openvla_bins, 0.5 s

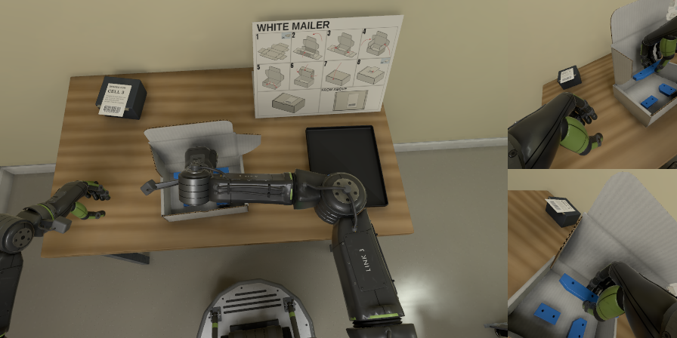R -148 10 865, -1 36 93, -13 -93 35, 17, tips 15 29 125, 21 61 127, 4 61 125, -13 61 121, -28 56 109. L -388 92 818, 34 34 88, -4 94 -35, 26, tips 15 -26 124, 21 -67 125, 4 -67 126, -12 -67 121, -27 -70 109. Base. Camera 938, 0 -36 -93

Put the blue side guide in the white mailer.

128 138 154 128 128 128 5 128 128 128 128 128 128 128 128 128 128 128 128 128 128 128 128 128 128 128 128 128 70 128 128 128 128 128 128 128 128 128 128 128 128 128 128 128 128 128 128
